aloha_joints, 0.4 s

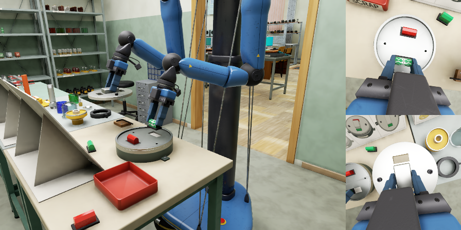R joints 6 -16 137 -2 -96 4, 401 -257 187, 42 -8 -91, -19 -98 0, 44. L joints -37 -10 116 -13 -85 32, 407 34 101, 42 -3 -91, -5 -100 1, 43. Torso joints 731. Base. Camera 962 671 399, -68 -66 -31, -69 72 -2
[-0.642, -0.168, 2.022, -0.231, -1.483, 0.566, 0.46, 0.103, -0.271, 2.391, -0.037, -1.682, 0.076, 0.47, 0.731, 0.000, 0.000, 0.000]

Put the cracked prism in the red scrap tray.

[-0.389, -0.070, 1.962, -0.138, -1.473, 0.319, 0.36, 0.101, -0.274, 2.402, -0.038, -1.686, 0.077, 0.37, 0.731, 0.000, 0.000, 0.000]
